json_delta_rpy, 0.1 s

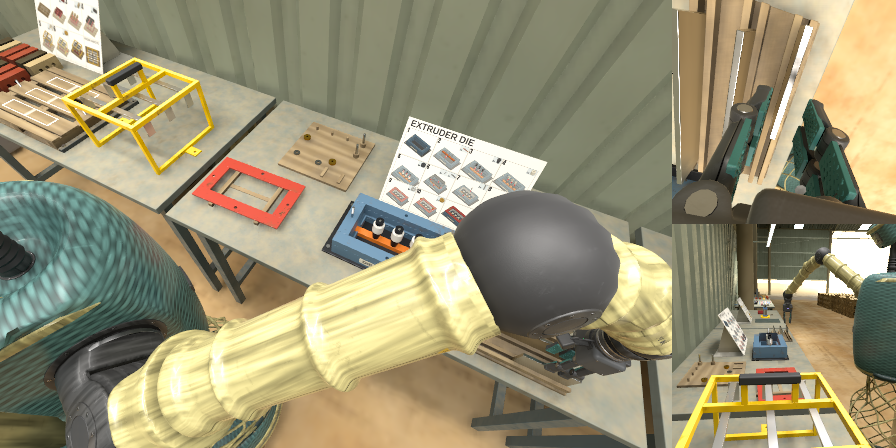R 771 -635 131, 0 0 -100, -91 -42 0, 33. Base. Camera 249 -404 863, 39 42 -82, 78 -62 5

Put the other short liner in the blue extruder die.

{"arm": {"position": {"x": 1.1, "y": -3.2, "z": -8.1}}}
